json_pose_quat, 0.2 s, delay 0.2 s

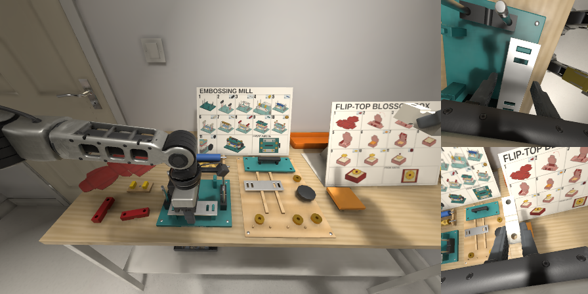R 368 -394 316, 63 0 -78, 0 -100 0, 20. L 354 77 54, 1 0 -100, -100 1 -1, 59. Base. Head 0 37. Camera 127 0 441, 80 0 -61, 0 -100 0
{"right": {"position": [0.368, -0.394, 0.316], "rotation": [0.000, 0.942, -0.001, 0.335], "gripper": 0.020}, "left": {"position": [0.354, 0.077, 0.054], "rotation": [0.002, -0.703, 0.712, -0.002], "gripper": 0.059}, "base": [0.000, 0.000, 0.000], "head": [-0.001, 0.650]}

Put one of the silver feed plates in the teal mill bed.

{"right": {"gripper": 0.000}, "left": {"position": [0.354, 0.076, 0.068], "rotation": [0.001, -0.703, 0.712, -0.004], "gripper": 0.060}, "head": [-0.004, 0.651]}
